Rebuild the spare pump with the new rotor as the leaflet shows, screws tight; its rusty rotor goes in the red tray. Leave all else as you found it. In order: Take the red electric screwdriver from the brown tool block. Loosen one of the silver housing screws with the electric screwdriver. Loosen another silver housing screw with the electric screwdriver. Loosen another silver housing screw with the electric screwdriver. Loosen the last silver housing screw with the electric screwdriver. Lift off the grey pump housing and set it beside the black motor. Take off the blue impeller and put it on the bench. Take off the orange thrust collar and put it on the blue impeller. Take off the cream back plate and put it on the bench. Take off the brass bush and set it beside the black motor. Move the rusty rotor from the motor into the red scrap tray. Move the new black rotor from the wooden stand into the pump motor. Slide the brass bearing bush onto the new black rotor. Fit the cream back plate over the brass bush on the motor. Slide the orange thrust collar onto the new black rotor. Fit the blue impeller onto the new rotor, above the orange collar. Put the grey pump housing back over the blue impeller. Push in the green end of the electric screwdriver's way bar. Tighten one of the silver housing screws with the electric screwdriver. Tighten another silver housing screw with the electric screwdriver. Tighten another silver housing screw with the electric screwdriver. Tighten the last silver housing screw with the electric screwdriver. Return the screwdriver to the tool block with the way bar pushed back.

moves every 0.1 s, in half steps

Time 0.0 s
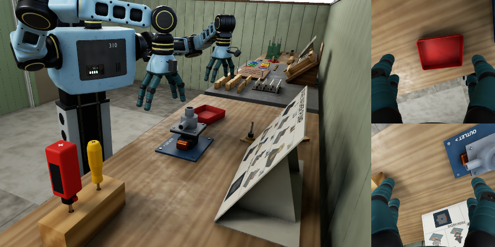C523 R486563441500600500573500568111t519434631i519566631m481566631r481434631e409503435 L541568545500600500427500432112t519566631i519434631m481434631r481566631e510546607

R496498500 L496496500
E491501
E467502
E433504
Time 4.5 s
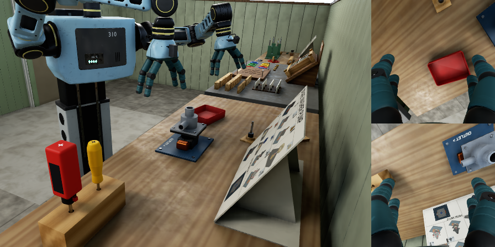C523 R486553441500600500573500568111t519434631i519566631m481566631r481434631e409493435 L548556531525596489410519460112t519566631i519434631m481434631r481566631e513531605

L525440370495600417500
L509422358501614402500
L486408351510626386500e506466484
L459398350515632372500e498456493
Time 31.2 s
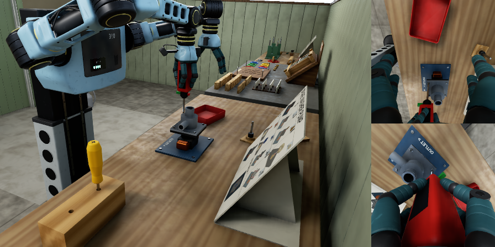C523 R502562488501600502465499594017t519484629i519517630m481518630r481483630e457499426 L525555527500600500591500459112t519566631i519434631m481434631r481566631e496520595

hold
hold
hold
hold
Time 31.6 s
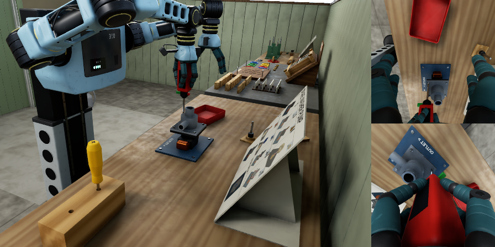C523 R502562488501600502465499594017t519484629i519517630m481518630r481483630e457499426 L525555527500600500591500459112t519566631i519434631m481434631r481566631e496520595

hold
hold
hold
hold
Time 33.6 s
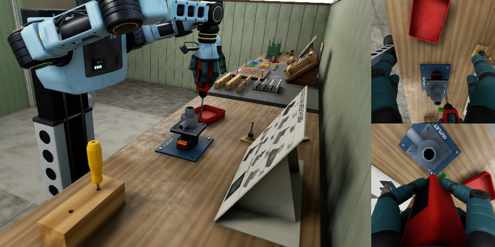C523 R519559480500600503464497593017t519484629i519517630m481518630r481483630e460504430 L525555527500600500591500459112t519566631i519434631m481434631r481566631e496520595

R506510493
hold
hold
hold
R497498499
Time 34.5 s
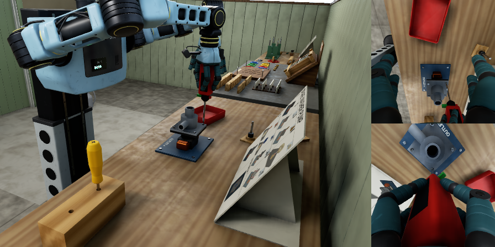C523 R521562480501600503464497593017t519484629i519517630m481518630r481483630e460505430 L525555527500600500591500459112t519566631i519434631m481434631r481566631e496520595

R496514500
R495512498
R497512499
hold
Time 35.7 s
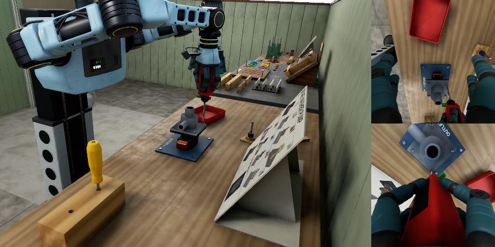C523 R520562480501600503464498593017t519484629i519517630m481518630r481483630e460505430 L525555527500600500591500459112t519566631i519434631m481434631r481566631e496520595

R497510499
hold
hold
hold
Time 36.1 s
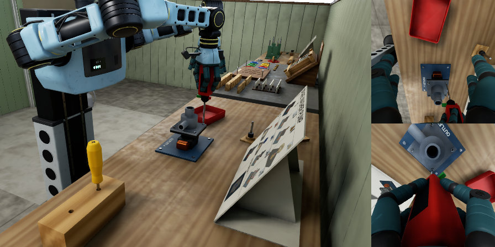C523 R520562480501600503464498593017t519484629i519517630m481518630r481483630e460505430 L525555527500600500591500459112t519566631i519434631m481434631r481566631e496520595

hold
R497510499
hold
R499510498
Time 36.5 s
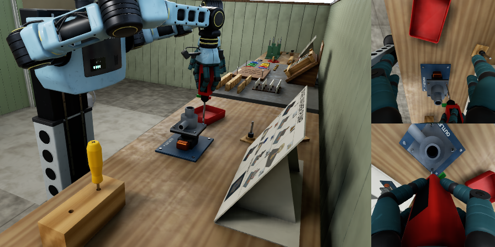C523 R520562480501600503464498593017t519484629i519517630m481518630r481483630e460505430 L525555527500600500591500459112t519566631i519434631m481434631r481566631e496520595

hold
hold
hold
hold
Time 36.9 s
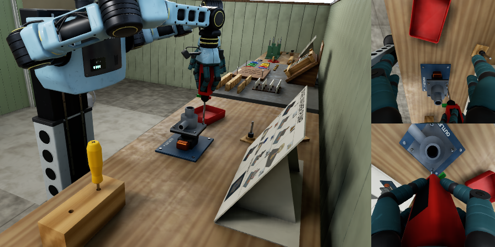C523 R520562480501600503464497593017t519484629i519517630m481518630r481483630e460505430 L524555527500600500591500459112t519566631i519434631m481434631r481566631e496520595

hold
hold
hold
hold
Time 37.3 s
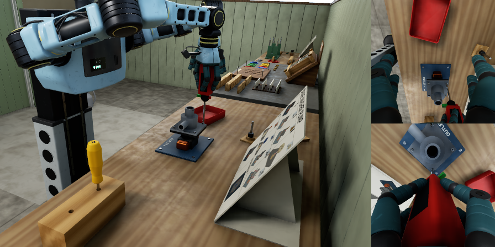C523 R520562480501600503464497593017t519484629i519517630m481518630r481483630e460505430 L524555527500600500591500459112t519566631i519434631m481434631r481566631e496520595

hold
hold
hold
hold
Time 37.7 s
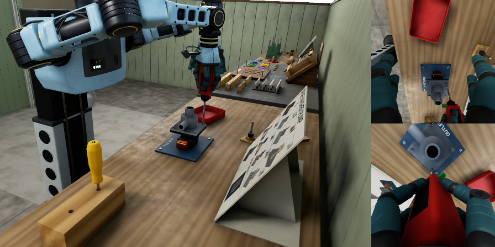C523 R520561480501600503464497593017t519484629i519517630m481518630r481483630e460505430 L524555527500600500591500459112t519566631i519434631m481434631r481566631e496520595

R497504499
R497494497
R498488495
R495482489
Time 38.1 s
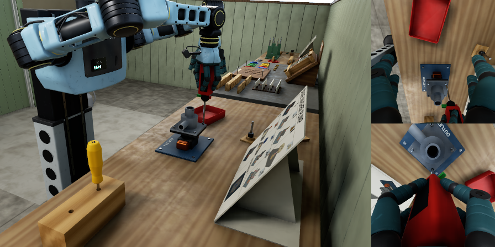C523 R521561480501600503464497593017t519484629i519517630m481518630r481483630e460505430 L525556527500600500591500459112t519566631i519434631m481434631r481566631e496520595

R487478477502500499500
R480478461
R473482440
R467486427
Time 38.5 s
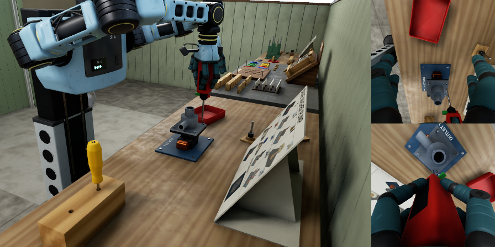C523 R518558474501600504464497593017t519484629i519517630m481518630r481483630e458503423 L525555527500600500591500459112t519566631i519434631m481434631r481566631e496520595

R465492428
R464496441
R473506460
R481512478
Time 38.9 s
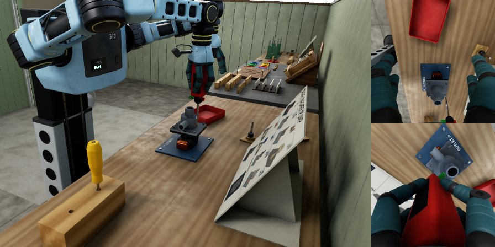C523 R513558463501600504464497593017t519484629i519517630m481518630r481483630e453501412 L525555527500600500591500459112t519566631i519434631m481434631r481566631e496520595

R491512489
hold
hold
hold
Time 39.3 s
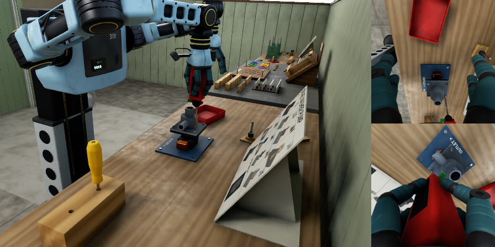C523 R512560462501600504464497593017t519484629i519517630m481518630r481483630e452502411 L525555527500600500591500459112t519566631i519434631m481434631r481566631e496520595

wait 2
R497496497
R498498496
R498502496
R497506497
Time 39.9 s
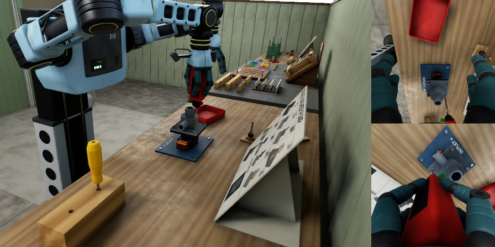C523 R512561461501600504464497593017t519484629i519517630m481518630r481483630e452502411 L525555527500600500591500459112t519566631i519434631m481434631r481566631e496520595

R497512497
R495514498
R496510500
hold
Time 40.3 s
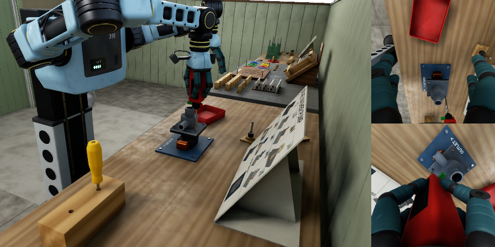C523 R512562461501600504464497593017t519484629i519517630m481518630r481483630e452503410 L524555527500600500591500459112t519566631i519434631m481434631r481566631e496520595

hold
R499510498
hold
hold
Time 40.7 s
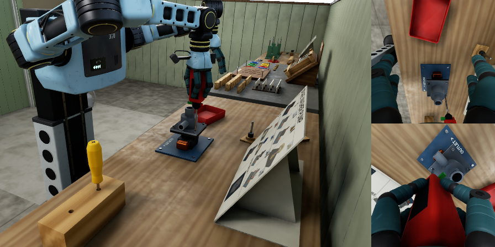C523 R512562461501600504464497593017t519484629i519517630m481518630r481483630e452503410 L525555527500600500591500459112t519566631i519434631m481434631r481566631e496520595

hold
hold
hold
hold
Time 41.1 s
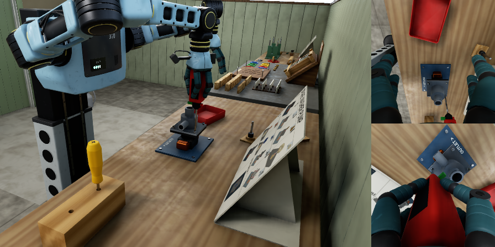C523 R512562461501600504464497593017t520484629i519517630m481518630r481483630e453503410 L525555527500600500591500459112t519566631i519434631m481434631r481566631e496520595

hold
hold
hold
hold
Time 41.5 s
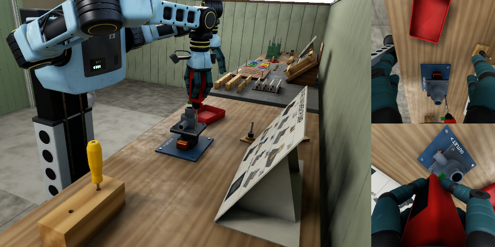C523 R512562461501600504464497593017t519484629i519517630m481518630r481483630e452503410 L525555527500600500591500459112t519566631i519434631m481434631r481566631e496520595

R497510499
hold
R497510499
hold
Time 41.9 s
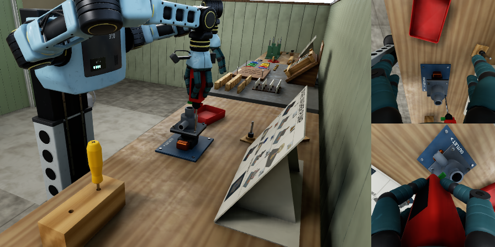C523 R512562461501600504464497593017t519484629i519517630m481518630r481483630e452503410 L525555527500600500591500459112t519566631i519434631m481434631r481566631e496520595

R497510499
hold
hold
R497510499
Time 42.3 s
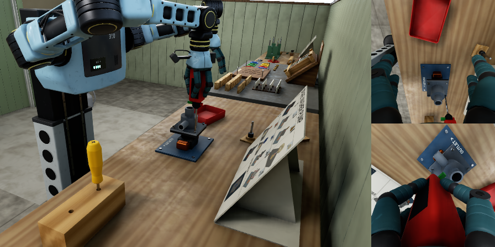C523 R512562461501600504464497593017t519484629i519517630m481518630r481483630e452503410 L525555527500600500591500459112t519566631i519434631m481434631r481566631e496520595

hold
hold
hold
hold
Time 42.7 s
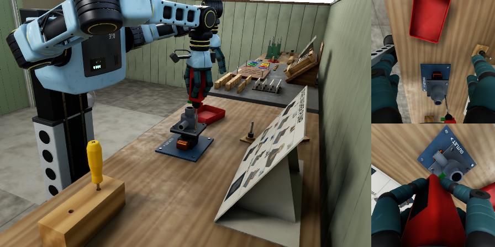C523 R512562461501600504464497593017t519484629i519517630m481518630r481483630e452503410 L525555527500600500591500459112t519566631i519434631m481434631r481566631e496520595

hold
hold
hold
hold
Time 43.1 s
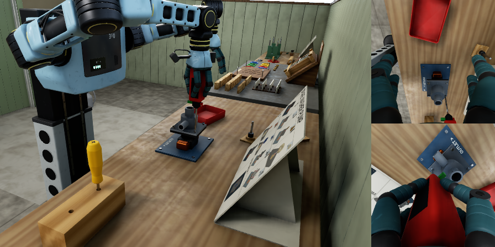C523 R512561461501600504464497593017t519484629i519517630m481518630r481483630e452503410 L525555527500600500591500459112t519566631i519434631m481434631r481566631e496520595

hold
hold
hold
R497502499498500501500
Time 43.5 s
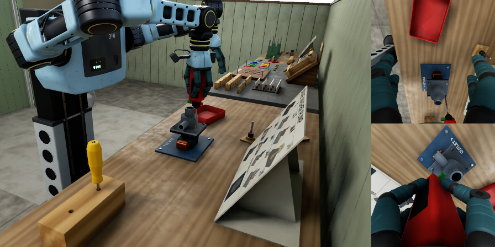C523 R512561461501600504464497593017t519484629i519517630m481518630r481483630e452503410 L525555527500600500591500459112t519566631i519434631m481434631r481566631e496520595

R496494502e500490509
R495486498498502501500
R489478494
R480462485
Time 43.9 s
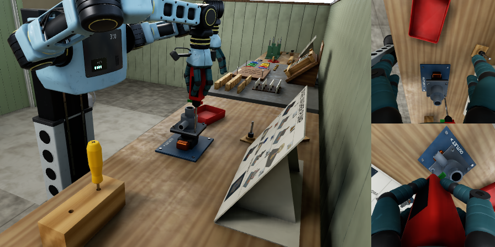C523 R512560461501600503465498594017t519484629i519517630m481518630r481483630e452501411 L525556527500600500591500459112t519566631i519434631m481434631r481566631e496520595

R472448478 L491498495t500494500i500506500m500506500r500494500
R459440459 L487504475t500488500i500512500m500512500r500488500
R446440439 L480514452t500488500i500512500m500512500r500488500
R431458417 L472524425t500489500i500511500m500511500r500489500
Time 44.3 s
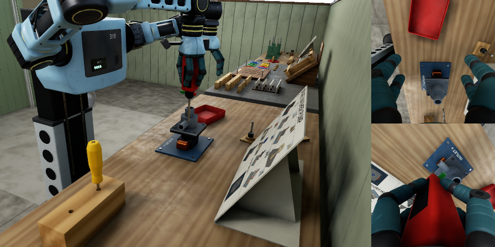C523 R504550453501600503465498594017t519484629i519517630m481518630r481483630e445497405 L523557522500600500591500459092t519554631i519445631m481445631r481555631e497520593

R420478402 L467530408t500489500i500511500m500511500r500489500
R417492395 L462532398t500489494i500511496m500511496r500489496
R414498394 L462532397i500509494m500509494r500491494
R414498394 L459534396t500490500i500516500m500516500r500484500e541490417
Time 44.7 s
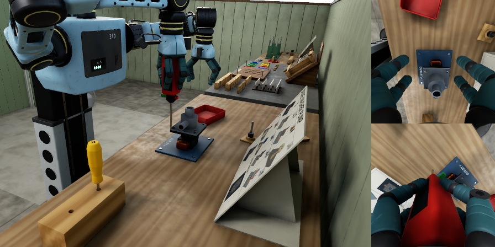C523 R490549435502600503465498594017t519484629i519517630m481518630r481483630e430498390 L517563504500600501591501459067t519541626i519458628m481458628r481542628e505519581

R415500396 L460534397t500498497i500503496m500503496r500497496e537490413
R415500396 L460534397t500492498i500512498m500512498r500488498
R417498395 L462534398t500484495i500525493m500525493r500475493
R419498399 L466532406t500499499i500502499m500502499r500498499
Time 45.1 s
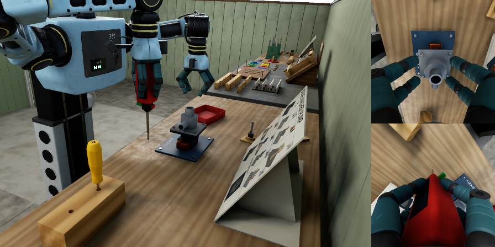C523 R476550416502600503465497594017t519484629i519517630m481518630r481483630e411504379 L510570486500600501591501459035t519528624i519476625m481476625r481524625e512517564

R423498403e404542473 L470528419t500509499i500488498m500488498r500512498
R432498419 L477526445
R448498438 L485524467
R467496467 L494516487
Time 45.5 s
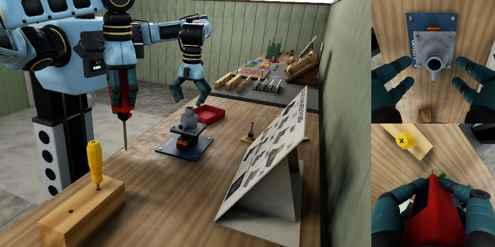C523 R465550402502600504465497594017t519484629i519517630m481518630r481483630e395511375 L507575475500600501591500459063t519540624i519461624m481461624r481539624e514519552

R485496487
hold
hold
hold
hold
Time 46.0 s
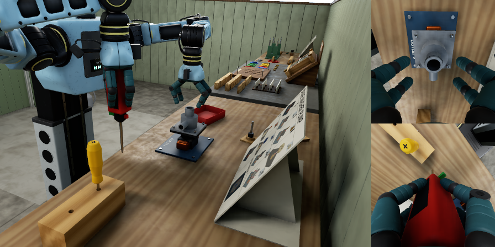C523 R464550401501600503465497594017t519484629i519517630m481518630r481483630e393513374 L507576475500600500591500459064t519540624i519460624m481460624r481540624e514519552

hold
L500498504
R500494504 L501498506
hold
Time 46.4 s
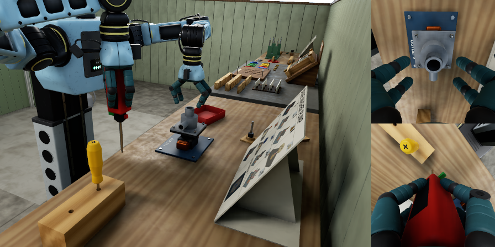C523 R464550401501600503465498594017t519484629i519517630m481518630r481483630e393513374 L507576475500600500591500459064t519540624i519460624m481460624r481540624e514519552

hold
hold
L499514503
L499532503
L499546503
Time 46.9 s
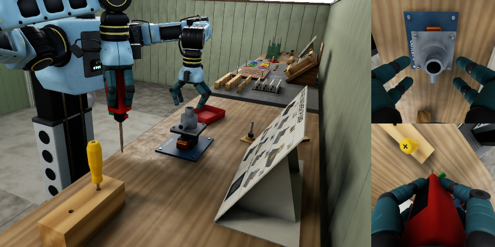C523 R464550401501600503465498594017t519484629i519517630m481518630r481483630e393513374 L507578476500600500591500459064t519540624i519460624m481460624r481540624e514520552

L499548503499502498500
L499548503
L499544503
L499542503
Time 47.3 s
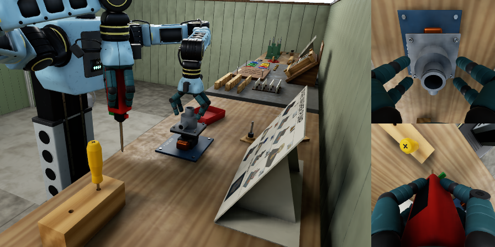C523 R464550401501600503465498594017t519484629i519517630m481518630r481483630e393513374 L507587475500600500591500458064t519540624i519460624m481460624r481540624e514524551

L499536503t500495495i500508492m500508492r500492492
L499524503t500489491i500510493m500510493r500490493
L499512503t500495499i500508499m500508499r500492499
Lt500498497i500504495m500504495r500496495
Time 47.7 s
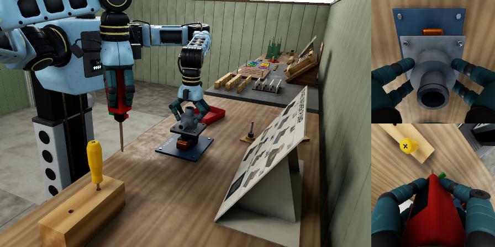C523 R464550401501600503465498594017t519484629i519517630m481518630r481483630e393513374 L507593475501600500591500458047t519532618i519468619m481468619r481532619e515527551

Lt500496494i500503494m500497499r500501498
Lt500496494i500495500m500495500r500505500
Lt500501500i500501500m500501499r500499499
Lt500497501i500511497m500513495r500489496
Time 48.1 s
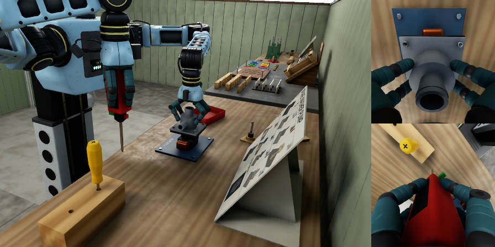C523 R464550401501600503465497594017t519484629i519517630m481518630r481483630e393513374 L507593475501600500591500458047t519530614i519467617m481465618r481534618e515527551

Lt500489497i500521490m500523490r500478490
Lt500486494i500522489m500523489r500477489
L499494503i500519490m500520490
L499478503i500518491
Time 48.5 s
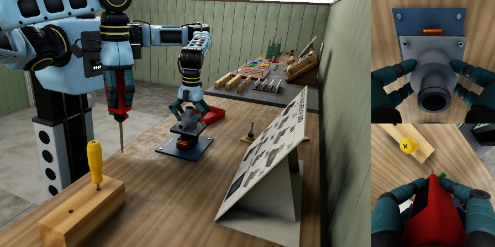C523 R464550401501600503465498594017t519484629i519517630m481518630r481483630e393513374 L507593475501600500591500458040t519528614i519472615m481471616r481530616e515527551

L499458503
L497444503e497470499
L499436503
L499436503
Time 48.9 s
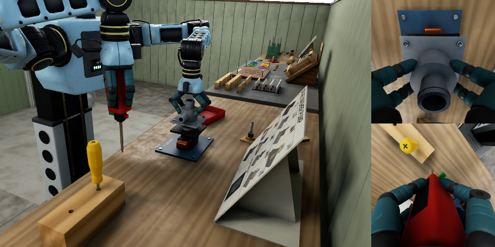C523 R464550401501600503465498594017t519484629i519517630m481518630r481483630e393512374 L507585476501600500591499458040t519528614i519472615m481471616r481530616e514522552

L503438501
L517454494
L539474484
L568500471
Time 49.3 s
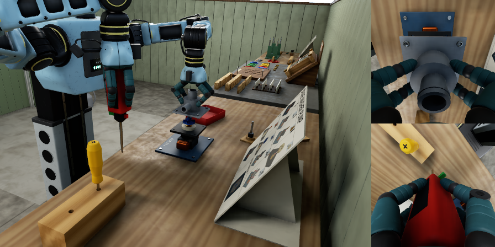C523 R464550401501600503465498594017t519484629i519517630m481518630r481483630e393512374 L510577474500600500591500458040t519528614i519472615m481471616r481530616e514519551

L590522461500498500500
L605536454
L606544454
L594550461
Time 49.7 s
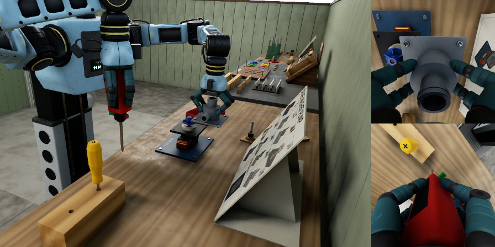C523 R464550401501600503465498594017t519484629i519517630m481518630r481483630e393512374 L528582466499600501591501459040t519528614i519472615m481471616r481530616e514523541

L574560470
L549570482
L530578489
L514582496
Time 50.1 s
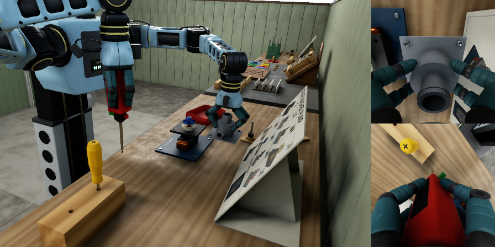C523 R464550401501600503465498594017t519484629i519517630m481518630r481483630e393512374 L538594461499600501591501459040t519528614i519472615m481471616r481530616e513530533

L504580500
L499570503
L497556503
L497540503
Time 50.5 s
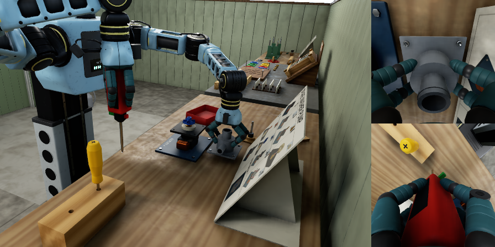C523 R464550401501600503465498594017t519484629i519517630m481518630r481483630e393512374 L539608461500600500591500459040t519528614i519472615m481471616r481530616e512536531

L499528503
L499516503
hold
hold
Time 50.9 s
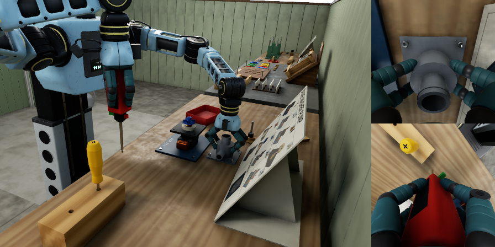C523 R464550401501600503465498594017t519484629i519517630m481518630r481483630e393512374 L539612461500600500591500459040t519528614i519472615m481471616r481530616e512538531

hold
Lt500491496i500514494m500516494r500484493
Lt500497499i500505498m500505498r500494498
Lt500502501i500498501m500498501r500502501
Lt500505504i500495504m500495504r500505504
Lt500506505i500495505m500495505r500505505
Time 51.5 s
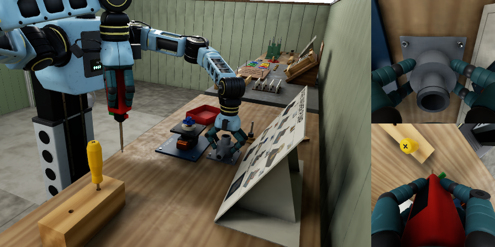C523 R464550401501600503465498594017t519484629i519517630m481518630r481483630e393512374 L539612461500600500591500459046t519531616i519469616m481467617r481533617e512538531

hold
L497498503t500503502i500497502m500498501
Lt500502501i500497501m500499500r500502500
L498494505t500502501i500497500m500498500
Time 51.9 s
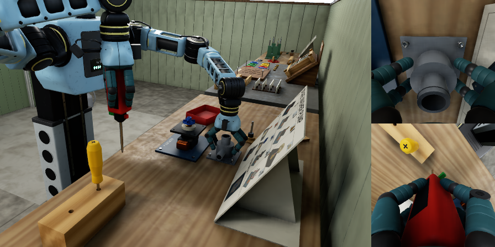C523 R464550401501600503465497594017t519484629i519517630m481518630r481483630e393512374 L539612461500600500591500459055t519536620i519465620m481464620r481536621e512538531

L500474504
L499448503m500499500
L499426503t500501500i500499500
L495416502
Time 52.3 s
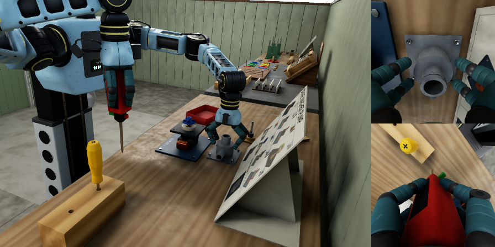C523 R464550401501600503465497594017t519484629i519517630m481518630r481483630e393512374 L539605461501600500591499459059t519537620i519463620m481463620r481537620e513535532

L489412505
L477414508t500493494i500509493m500508493r500491493
L451428518t500488489i500512489m500512489r500488489
L424444526t500489490i500511490m500511490r500489490e505466544
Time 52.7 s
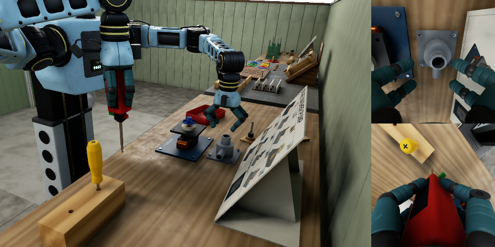C523 R464550401501600503465497594017t519484629i519517630m481518630r481483630e393512374 L535590462501600500591499459045t519531615i519470615m481469615r481530615e514528536

L397464534t500491494i500509494m500509494r500491494e505472548
L383478538t500497499i500505498m500505498r500495498
L383488538t500497500m500502499
L393494536t500496499i500504498m500503498r500494498
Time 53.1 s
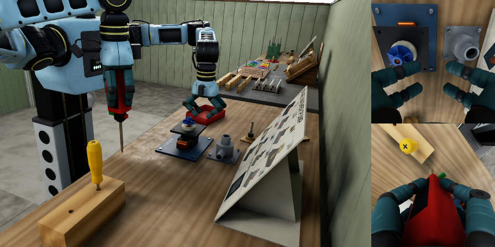C523 R464550401501600503465497594017t519484629i519517630m481518630r481483630e393512374 L517586468502600499591498459029t519523609i519477609m481477610r481522609e514524545

L419502526t500499500i500501500m500501500r500499500
L447508518m500501500
L472510511t500501500
L487504506
